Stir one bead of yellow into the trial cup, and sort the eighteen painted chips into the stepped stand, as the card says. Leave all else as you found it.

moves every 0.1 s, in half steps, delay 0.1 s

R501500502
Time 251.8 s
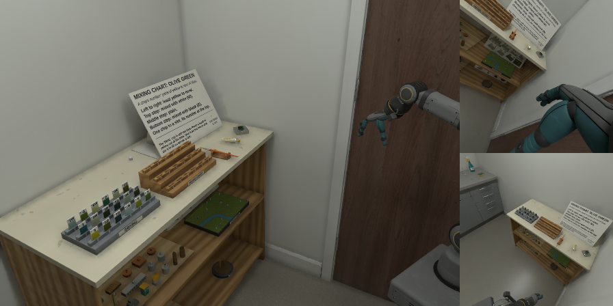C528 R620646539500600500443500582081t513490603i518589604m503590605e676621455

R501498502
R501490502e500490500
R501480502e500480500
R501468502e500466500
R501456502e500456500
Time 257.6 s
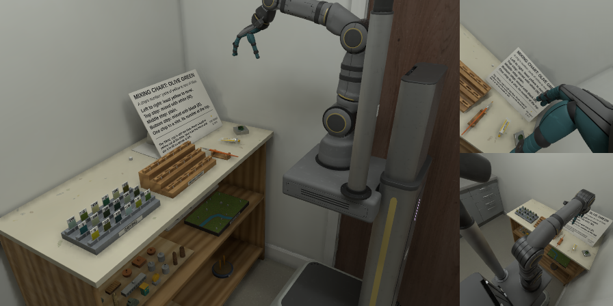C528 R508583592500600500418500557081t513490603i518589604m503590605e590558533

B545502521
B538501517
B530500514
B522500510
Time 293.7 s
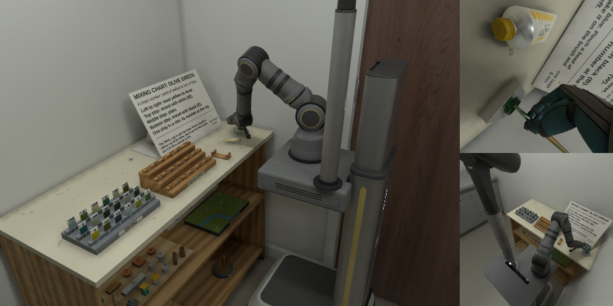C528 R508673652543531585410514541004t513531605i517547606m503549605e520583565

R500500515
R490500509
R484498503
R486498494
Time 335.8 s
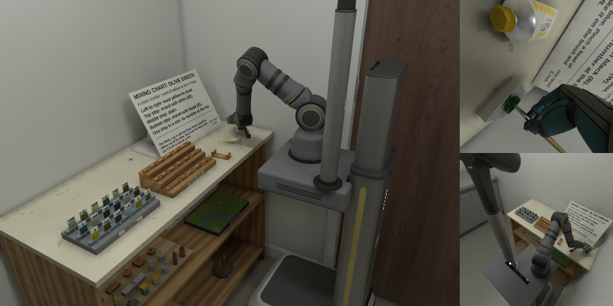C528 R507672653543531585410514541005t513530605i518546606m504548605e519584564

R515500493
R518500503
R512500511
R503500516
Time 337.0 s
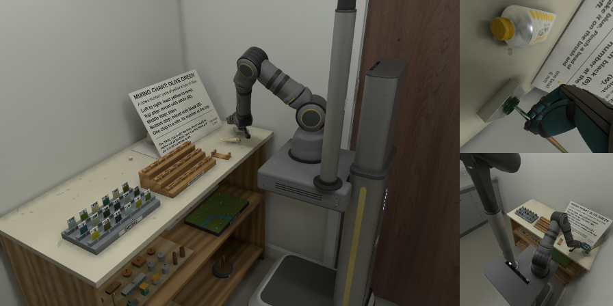C528 R508672651543531585410514541004t512531605i518546606m504549605e519584563

R512500511
R505500515
R493500512
R486500508
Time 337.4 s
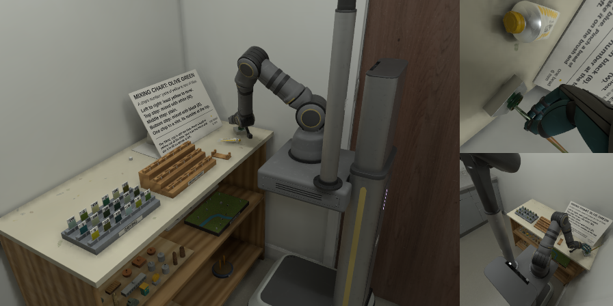C528 R509672652543530585410514541004t512531605i518546606m504549605e519584564

R483498499
R487500491t502508498
R498500486
R507500488
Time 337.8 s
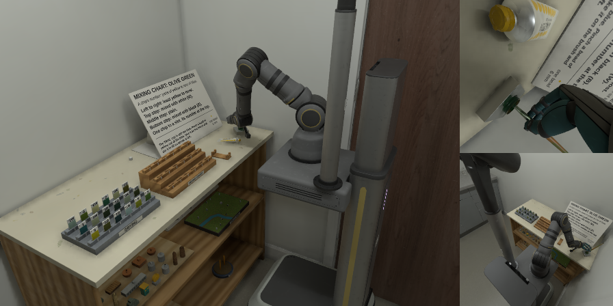C528 R507672653543531585410514541005t513530605i518546606m504549605e519584563

R510500491
hold
hold
hold
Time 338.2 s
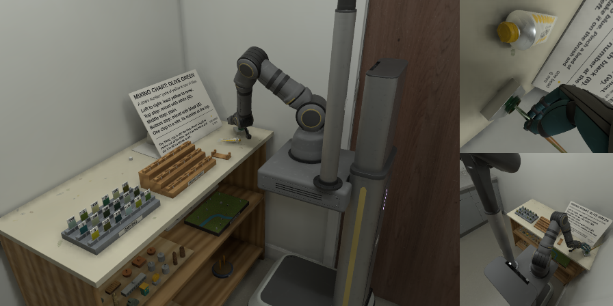C528 R508672651543530585410514541005t513530605i518546606m504549605e519584563

hold
hold
R504502507
R508502514
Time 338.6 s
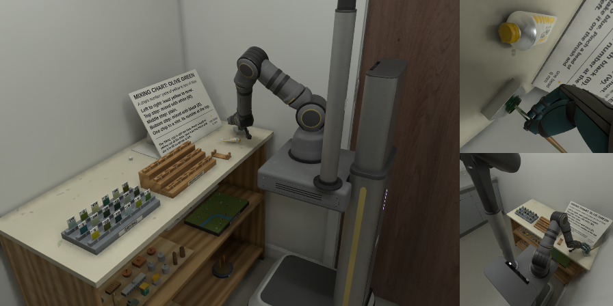C528 R508672651543530585410514541005t513530605i518546606m504548605e519584563

R506502519
R500502519
R489500512
R483500505
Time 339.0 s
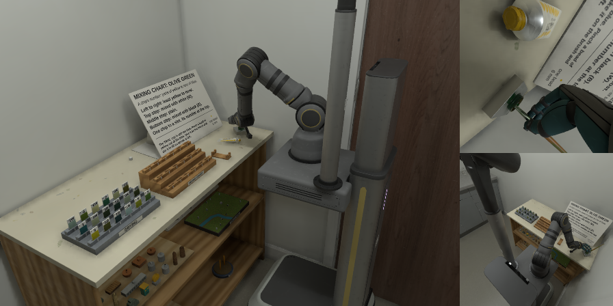C528 R509673654543531585410514541005t513530605i518546606m504549605e519585565

R484498495
R488498489
R500500487498500501500
R510500491
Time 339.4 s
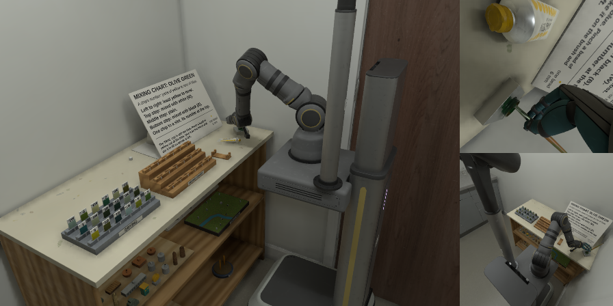C528 R507673653543531585410514541005t513530605i518546606m504549605e518585563

R516500499
R518500505
R510500512
R500500515
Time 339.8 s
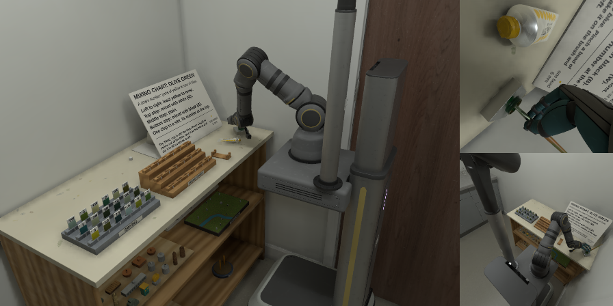C528 R509673652543531585410514541005t513530605i518546606m504549605e519584564

R491500511
R485500505
R486498496
R488498489
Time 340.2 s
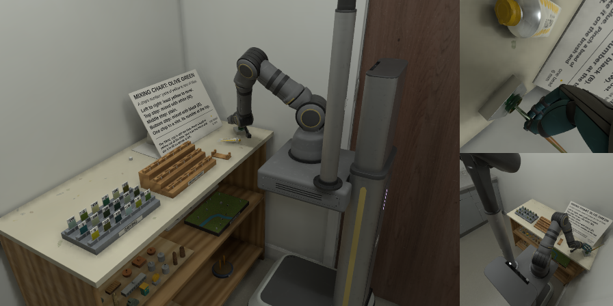C528 R507673654543531585410514541005t513530605i518546606m504549605e518585564

R500500487
R510500491
R516500497
R516500505
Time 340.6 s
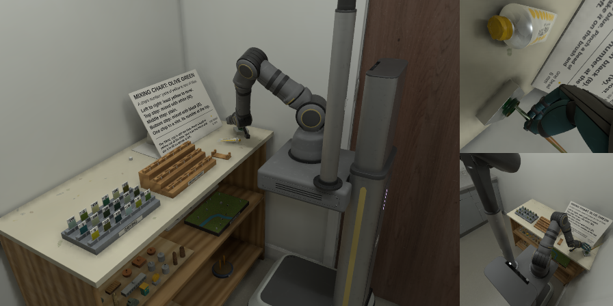C528 R507673652543531585410515541005t513530605i518546606m504549605e519584563

R510500512
R500500515
R491500511
R485500505
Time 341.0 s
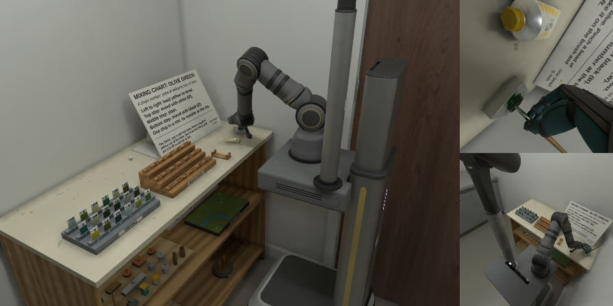C528 R509673654543531585410514541005t513530605i518546606m504549605e519584564

R486498496
R489498491
R500498487
R510500491
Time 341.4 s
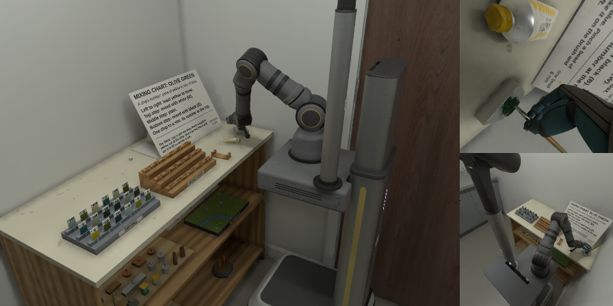C528 R507673653543531585410514541005t513530605i518546606m504549605e518584563

R516500497
R516502505
R510500512
R500500515
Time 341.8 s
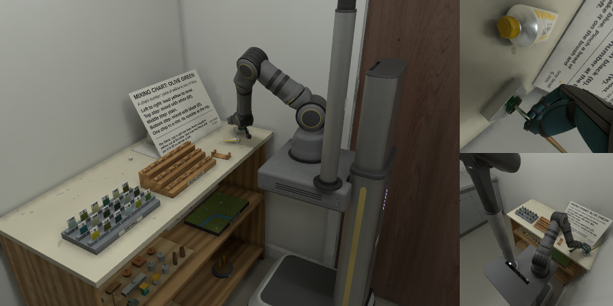C528 R509673652543531585410514541005t513530605i518546606m504549605e519584564

R491498511
R485500505
R486500496
R488500489
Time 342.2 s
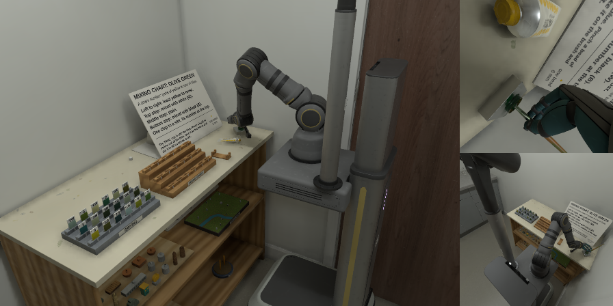C528 R507673654543531585410514541005t513530605i518546606m504549605e518585564

R500498487
R510500491
R516500497
R516500505
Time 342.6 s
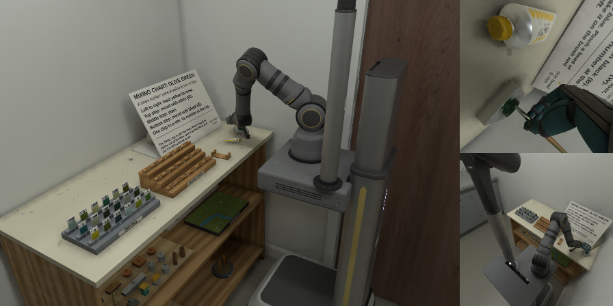C528 R507673652543531585410514541005t513530605i518546606m504549605e518584563

R510500512
R500500515
R491500511
R485498505
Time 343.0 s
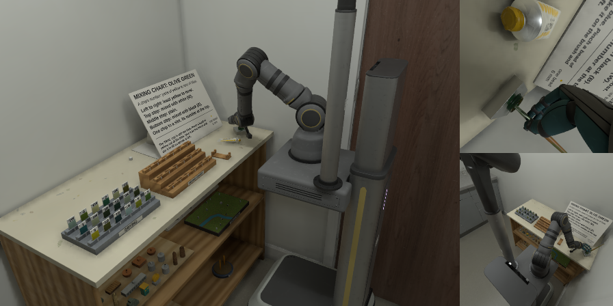C528 R509673654543531585410514541005t513530605i518546606m504549605e518585564

R486498496
R491498490
R500500487
R510500491
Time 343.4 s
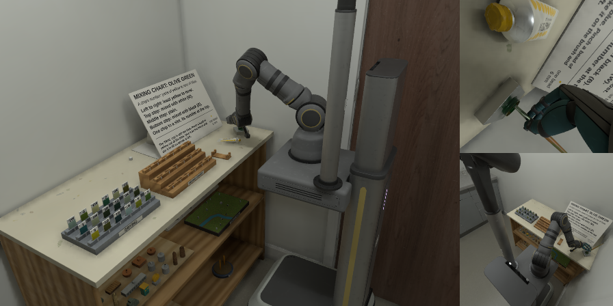C528 R507673653543531585410515541005t513530605i518546606m504549605e518585563

R514500498
R516500505
R510500512
R500500515
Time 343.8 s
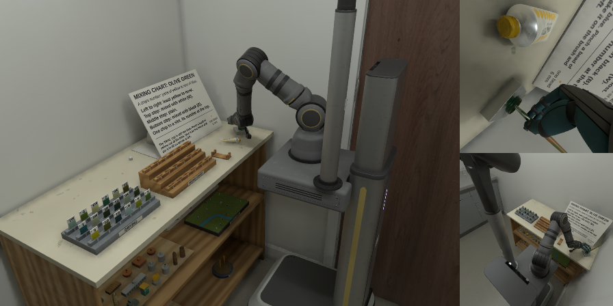C528 R509673652543531585410514541005t513530605i518546606m504549605e519584564

R491500511
R485500505
R486500496
R488498489
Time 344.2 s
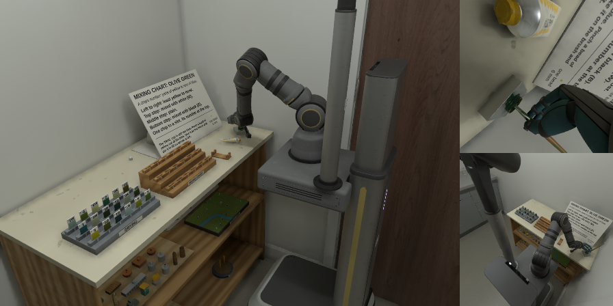C528 R507673654543531585410514541005t513530605i518546606m504549605e518585564

R500498487
R507500489
R511500495
hold
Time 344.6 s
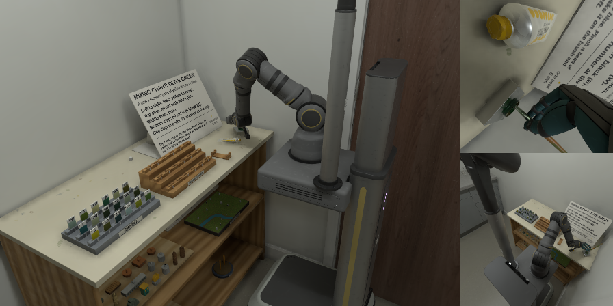C528 R507673652543531585410514541005t513530605i518546606m504549605e518584563

hold
hold
R500500500
hold
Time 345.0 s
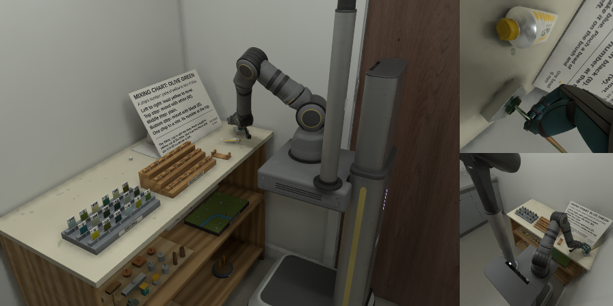C528 R508673652543531585410514541005t513530605i518546606m504549605e518584563

hold
R506500505
R509500510
R508500514
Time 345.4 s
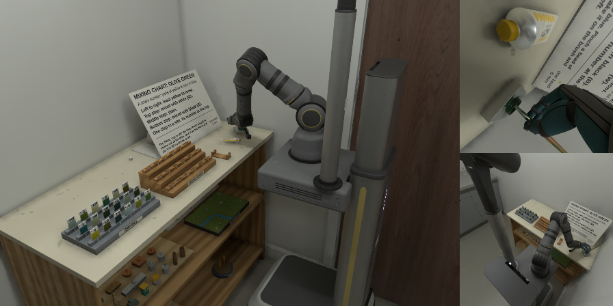C528 R508673652543531585410514541005t513530605i518546606m504549605e518584563

R500500515
R491500511
R485500505
R484500496
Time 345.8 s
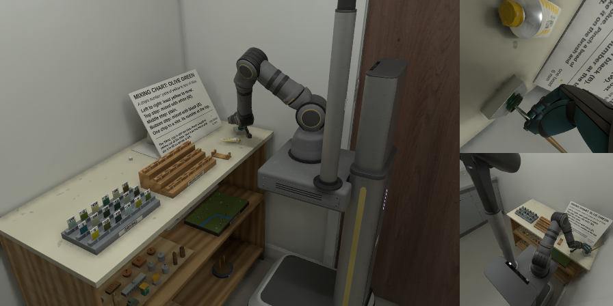C528 R508673654543531585410514541005t513530605i518546606m504549605e518585564

R488498489
R500498487
R509500489
R516500497
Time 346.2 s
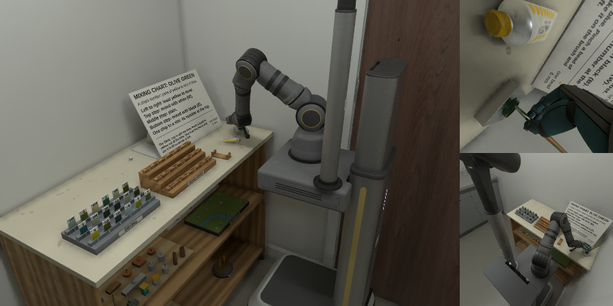C528 R507673652543531585410514541005t513530605i518546606m504549605e518584563

R516502505t502509497
R512500513
R502500514
R491498511
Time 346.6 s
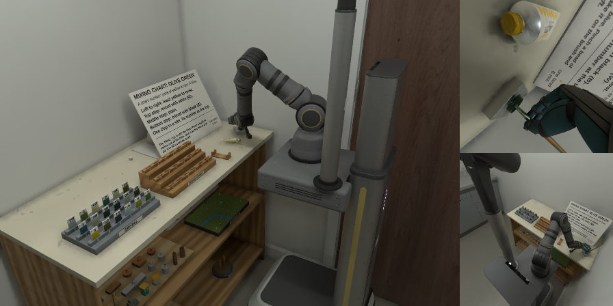C528 R509673653543531585410514541004t513531605i518546606m504549605e518585564

R485500505
R484500496
R488500489
R498498488
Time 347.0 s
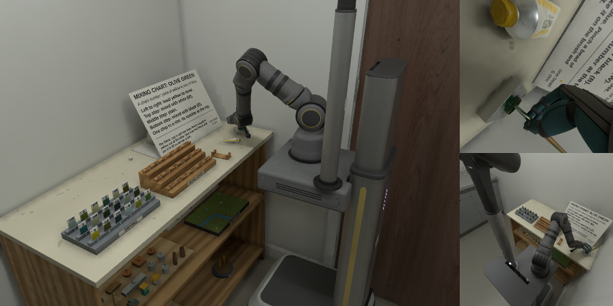C528 R507673654543531585410515541004t513531605i518546606m504549605e518585563

R509500489
R516500497
R518502505
R512502511
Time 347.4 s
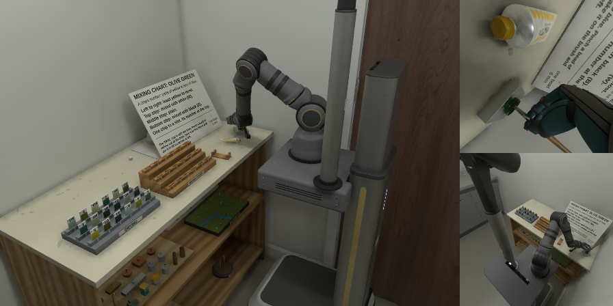C528 R508673652543531585410514541004t513531605i518547606m504548605e518584563

R502502514
R490500509
R485500505
R484498496e499500498
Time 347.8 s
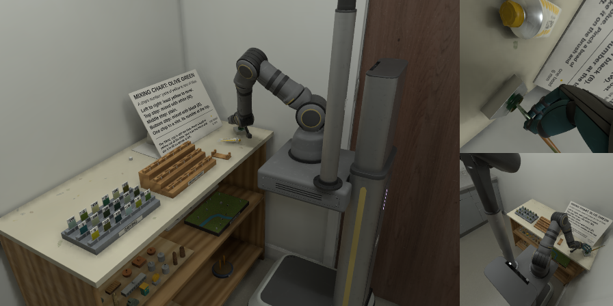C528 R508673654543531585410514541004t514531605i518547606m504548605e518585564

R489498491e501498496
R498498488e503494497
R510500491e504496499
R516500497e505496503
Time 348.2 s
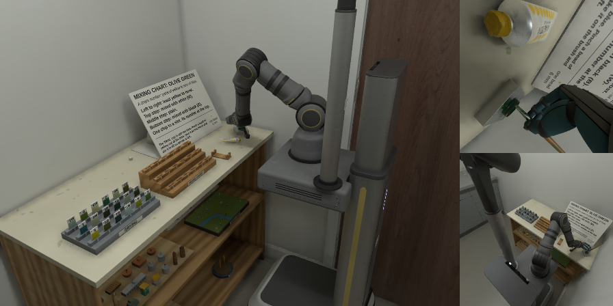C528 R507673652543531585410514541004t513531605i518547606m504548605e518584563

R518502505e504500507
R510500512e502502508
R500500515e500504508
R491498511
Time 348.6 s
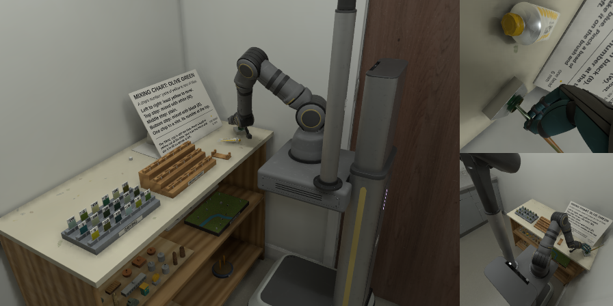C528 R509673653543531585410514541004t513531605i518547606m504548605e519584564

R485498505
R484498496
R489500491
R501500489
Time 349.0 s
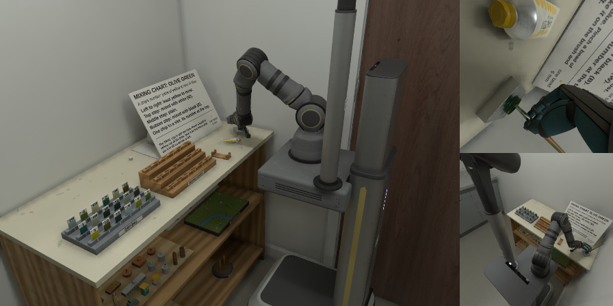C528 R507673653543531585410515541004t513531605i518547606m504548605e518585564

R510500491
R516500497
R516500505
R512500511
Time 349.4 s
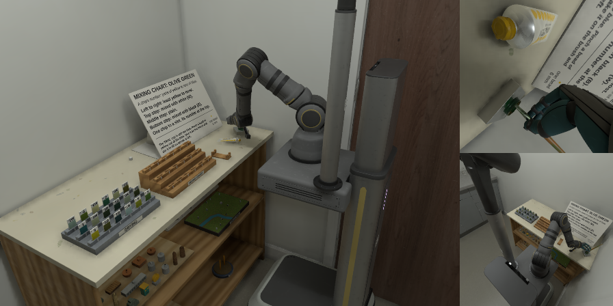C528 R508673652543531585410515541004t513531605i518547606m504548605e519584564

R502500514
R491500511
R485500505
R484500496
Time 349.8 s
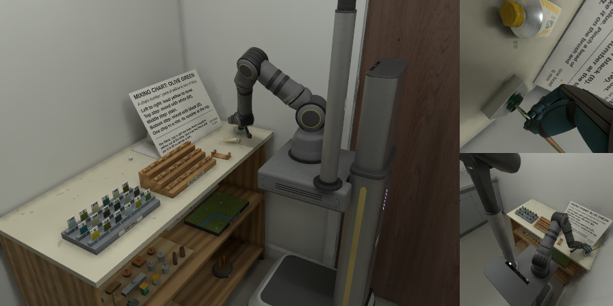C528 R508673654543531585410514541004t513531605i518547606m504548605e519585564

R488498489
R500500487
R509500489
R516500497
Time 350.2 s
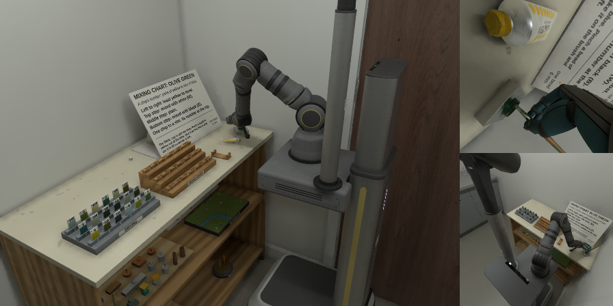C528 R507673652543531585410514541004t513531605i518547606m504548605e518584563

R516500505
R510500514
R500500515
R491498511
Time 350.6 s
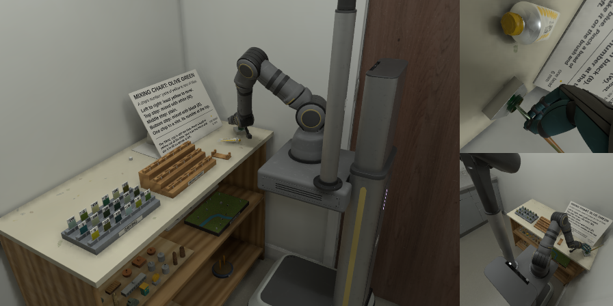C528 R509673653543531585410514541004t513531605i518547606m504548605e519584564

R485498505
R484500496t500508498
R488500489
R500500487
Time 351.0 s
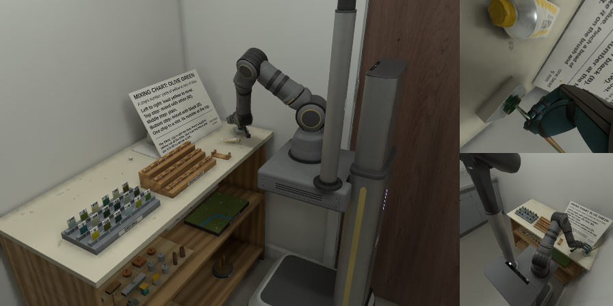C528 R507673654543531585410515541005t513531605i518547606m504548605e518585564

R510500491
R516500497
R518500505
R512500511
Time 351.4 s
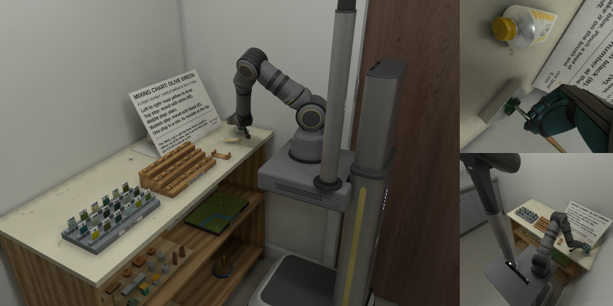C528 R508673652543531585410515541005t513531605i518547606m504549605e519584563

R500500515
R489500512
R485498505
R489498497
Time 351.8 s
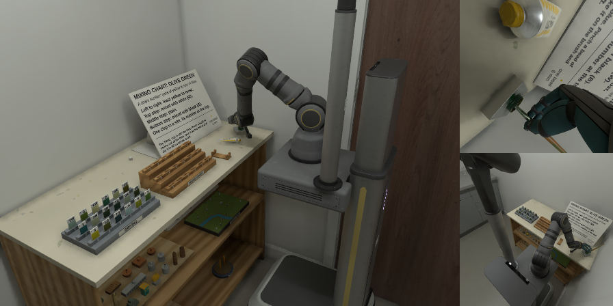C528 R508673654543531585410514541005t513531605i518547606m504549605e518585564

R493498492
R502500493
R506496498
R506480500
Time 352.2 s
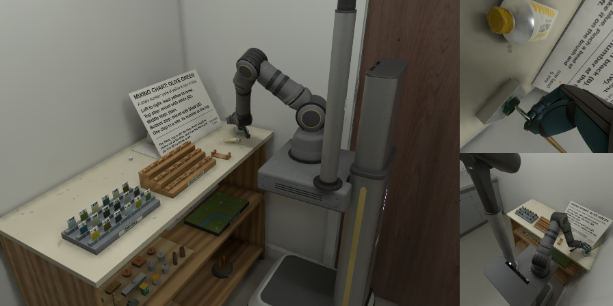C528 R507673653543531585410514541005t513531605i518547606m504549605e518585563

R505454503
R500422500
R500398500t502509497
R500400500
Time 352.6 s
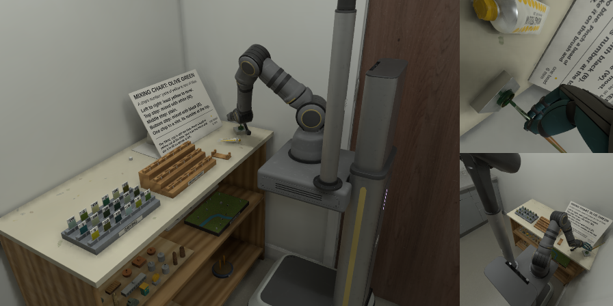C528 R508665653543531585410514541005t513531605i518547606m504549605e524577560

R502416501
R501448502
hold
hold
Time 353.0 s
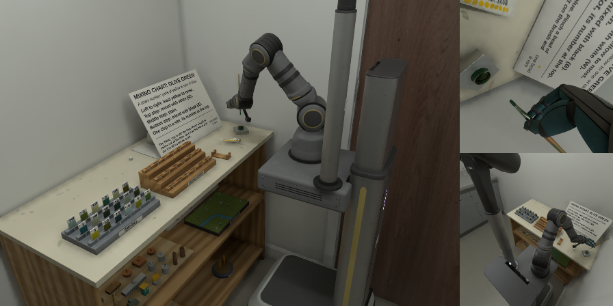C528 R508652653543532585410514541004t513531605i518547606m504548605e530571557

hold
hold
R496500495499506504500
R490502486499514511500
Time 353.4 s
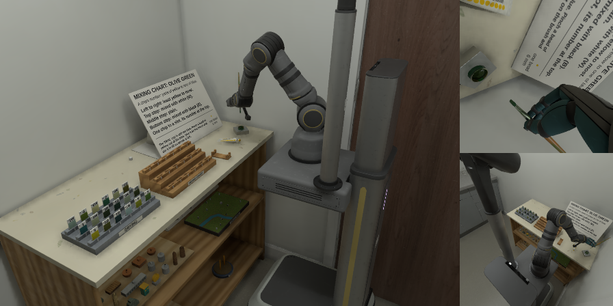C528 R508652653543531585410514541004t513531605i518547606m504548605e530571557

R480506477498522520500
R474510468496528526500
R468512464493532531500
R467512460493536533500
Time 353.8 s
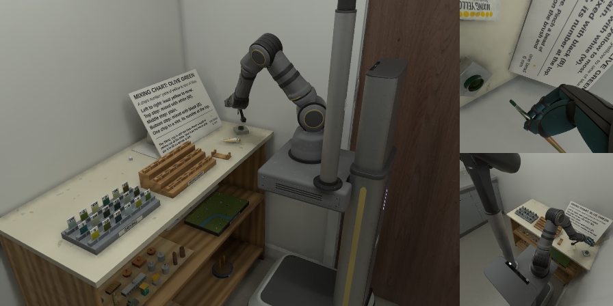C528 R505653649549538578414506551004t513531605i518547606m504548605e528572553

R467512460491536532500
R469512459493536531500
R467512462491536532500
R469512461493536533500
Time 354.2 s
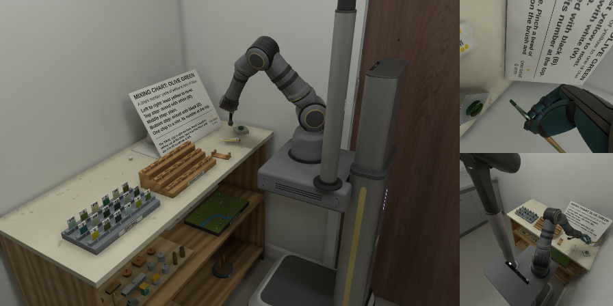C528 R500655642556550566426493567004t513531605i518547606m504548605e526574551

R469512461492536534500
R471512461493536533500
R471512461492536534500
R469512461491536532500
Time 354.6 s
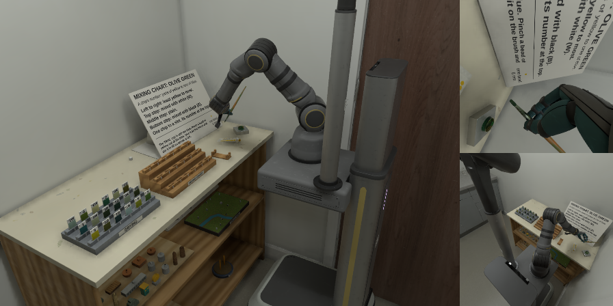C528 R495658635557563553443484581004t513531605i518547606m504548605e524575551

R469512461491536532500
R471512461493536531500
R471512461493536533500
R471512461493536533500
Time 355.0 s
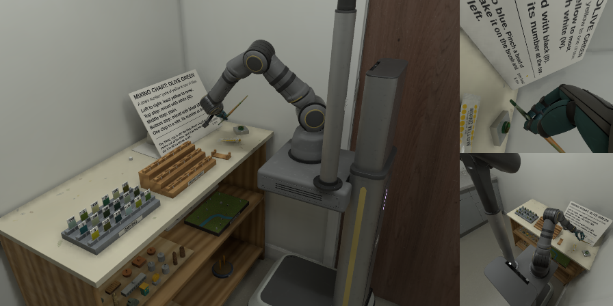C528 R490660628553575538464479591004t513531605i518547606m504548605e523576551

R471512461493536533500
R471512461492536534500
R474512462491536532500
R474512462491536532500
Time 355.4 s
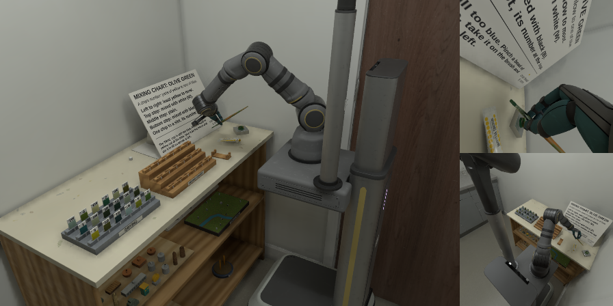C528 R485662621544586525488478597004t513531605i518547606m504548605e521578551

R474512462493536531500
R473514460493536533500
R473514460493536533500
R473514460493536533500
